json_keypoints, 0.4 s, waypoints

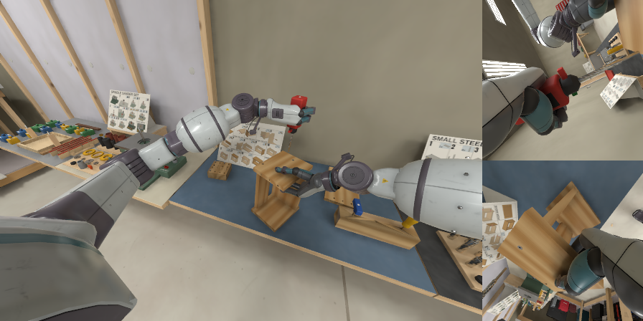R 669 178 1038, 2 100 1, 2 1 -100, 11, tips 22 39 153, 29 70 155, 7 71 154. L 833 149 1240, 86 -51 -2, 50 86 -13, 0, tips 13 -57 141, 27 -38 131, 8 -44 97. Base. Head 33 36. Camera 194 48 1450, 68 44 -59, 54 -84 0
{"right": {"points": [665.9, 57.9, 1036.0, 668.3, 177.6, 1053.2, 668.8, 178.0, 1022.0], "thumb": [21.6, 39.0, 153.3], "index": [28.9, 70.3, 154.6], "middle": [6.7, 70.8, 153.8]}, "left": {"points": [729.9, 209.4, 1242.7, 838.3, 157.3, 1238.7, 828.4, 140.2, 1241.2], "thumb": [13.4, -56.5, 140.6], "index": [27.4, -38.3, 131.1], "middle": [8.2, -43.8, 97.3]}, "base": [0.0, 0.0, 0.000], "head": [0.571, 0.633]}

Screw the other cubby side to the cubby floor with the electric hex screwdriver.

{"right": {"points": [665.0, 58.6, 1036.7, 667.0, 178.4, 1048.8, 667.4, 178.7, 1028.5], "thumb": [27.2, 79.1, 136.1], "index": [28.9, 43.7, 142.3], "middle": [7.0, 58.5, 148.2]}, "left": {"points": [722.8, 245.0, 1240.6, 832.4, 195.4, 1235.5, 822.8, 178.0, 1238.0], "thumb": [17.4, -74.9, 132.8], "index": [26.8, -34.6, 127.8], "middle": [8.5, -38.5, 92.6]}, "base": [0.0, -0.1, 0.000], "head": [0.569, 0.633]}
